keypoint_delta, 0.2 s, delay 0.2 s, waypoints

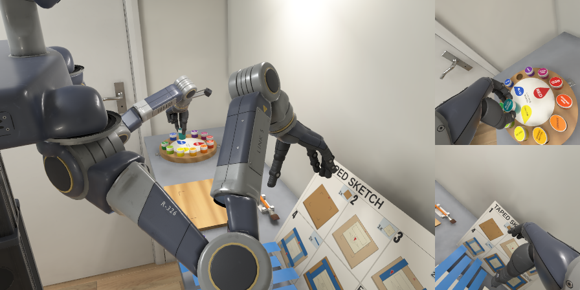R 153 369 655, 0 100 0, 90 0 43, 96, tips 15 -12 123, 21 106 124, 4 106 125, -13 107 122, -28 104 102. L -160 560 1391, 0 100 0, 42 0 -91, 23, tips 15 -28 124, 24 -66 125, 6 -66 125, -10 -42 56, -22 -41 51. Base. Camera 673, -1 41 91, 100 2 0

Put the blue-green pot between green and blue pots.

R500500500500500499500500501 L430520559499500517501500487t501486496i499505499m500508497r500500500l500500500 B500500500
